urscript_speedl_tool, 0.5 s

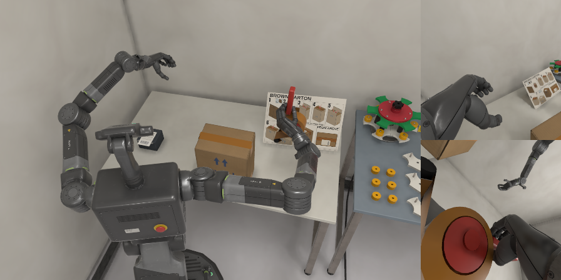R 261 987 1088, 24 -28 93, -96 -18 20, 15, tips 4 27 123, 22 56 123, 5 59 125, -12 63 122, -27 67 109. L -250 886 1274, 52 85 7, -38 31 -87, 58, tips 15 -11 125, 21 -83 125, 4 -83 125, -12 -84 121, -26 -82 111. Base. Camera 2228, -5 73 68, 100 7 0

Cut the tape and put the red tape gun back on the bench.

speedl(in_tool([0.003, 0.000, 0.004, 0.00, 0.00, 0.00]), a=5) # right
rq_move(253) # right
set_thumb([0.000, 0.000, 0.000]) # right
set_index([0.000, 0.000, 0.000]) # right
set_middle([0.000, 0.002, 0.002]) # right
set_ring([0.000, 0.000, 0.000]) # right
set_little([0.000, 0.000, 0.000]) # right
speedl(in_tool([-0.003, -0.005, 0.002, 0.00, 0.00, 0.00]), a=5) # left
rq_move(103) # left
set_thumb([0.000, 0.000, 0.000]) # left
set_index([0.000, 0.000, 0.000]) # left
set_middle([0.000, 0.000, 0.000]) # left
set_ring([0.000, 0.000, 0.000]) # left
set_little([0.000, 0.000, 0.000]) # left
set_base([0.131, -0.066, -0.055])
